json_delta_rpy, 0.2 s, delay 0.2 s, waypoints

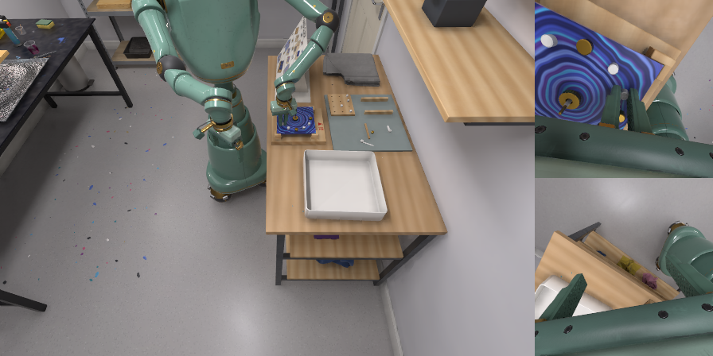R 598 -153 1058, 0 0 -100, -89 -45 0, 110. L 373 168 868, -2 0 -100, -21 -98 1, 11. Base. Camera 1249 -270 1797, -54 22 -82, 39 92 -2

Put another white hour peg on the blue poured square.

{"right": {"position": {"x": 0.3, "y": 0.0, "z": 0.0}, "rotation": {"roll": 0.0, "pitch": 0.1, "yaw": -0.3}}, "left": {"position": {"x": 0.4, "y": 0.0, "z": 0.0}, "rotation": {"roll": 0.2, "pitch": -0.2, "yaw": 0.4}, "grip": 0.24}, "base": {"forward": 0.1, "left": 0.3, "turn_left": -0.1}}
